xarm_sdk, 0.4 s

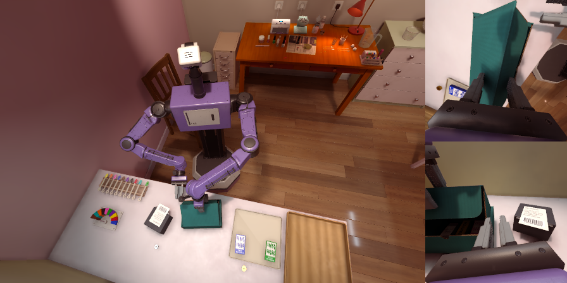R 514 -175 902, 98 0 -18, 3 -99 13, 18. L 580 -30 945, 15 0 -99, -99 1 -15, 50. Base. Camera 830 133 2028, -52 -7 -85, 2 100 -10
right.set_servo_cartesian([514.4, -175.3, 902.2, 144.0, -77.0, 36.8])
right.set_gripper_position(166)
left.set_servo_cartesian([580.0, -29.5, 944.7, -171.2, 0.0, -90.4])
left.set_gripper_position(454)
base.move(0.0, 0.0, 0.0)

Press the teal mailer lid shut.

right.set_servo_cartesian([512.7, -207.4, 910.3, 125.3, -58.1, 55.1])
left.set_servo_cartesian([563.1, -28.9, 917.4, -157.1, -0.3, -90.3])
left.set_gripper_position(451)
